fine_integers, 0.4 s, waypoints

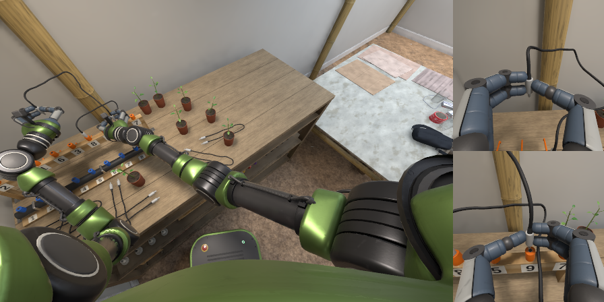R 673 417 1043, 88 43 -17, 45 -89 10, 6, tips 0 -11 128, 12 12 130, -12 12 130. L 618 585 1165, 89 46 0, 46 -88 -11, 5, tips 0 12 128, 12 -10 131, -12 -10 130. Base. Camera 101 -5 1608, 50 -7 -86, -13 -99 0
67290,41703,104313,-21581,-6145,-18572,579,0,-1083,12800,1152,1184,12974,-1152,1228,13002,61788,58541,116481,-19401,-3620,-18901,504,0,1222,12785,1151,-1014,13057,-1151,-970,13024,0,0,0

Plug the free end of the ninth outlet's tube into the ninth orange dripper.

67447,41615,103143,-21551,-6170,-18634,0,0,-325,12386,1151,624,12746,-1152,553,12690,61793,58548,116481,-19399,-3622,-18899,0,0,669,12526,1152,-509,12817,-1151,-470,12784,4,-5,2
